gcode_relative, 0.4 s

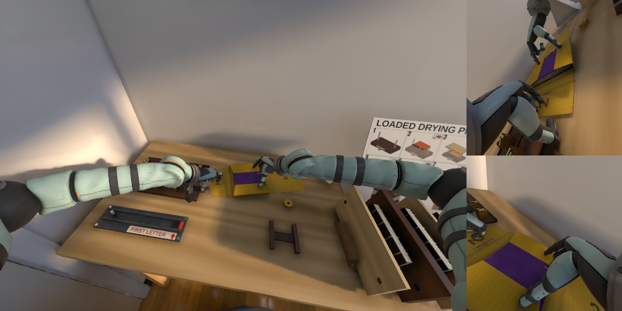R 559 -171 851, 3 42 -91, 100 -1 3, 58, tips 13 -12 103, 13 81 106, 5 37 62. L 547 2 821, 8 -14 -99, -54 83 -16, 22, tips 14 -15 90, 14 -63 92, 5 -37 63. Base. Head -8 32. Camera 179 -13 1317, 72 -12 -68, -14 -99 3

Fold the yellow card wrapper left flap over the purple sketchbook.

T1 G91 G1 X0.0 Y0.0 Z0.0 A0.0 B0.0 C0.0 S42.8
T1 M100 (index) -0.2 -1.9 0.3
T2 G91 G1 X0.0 Y0.0 Z0.0 A0.0 B0.0 C0.0 S22.7
T2 M100 (thumb) -0.9 -1.0 -1.0
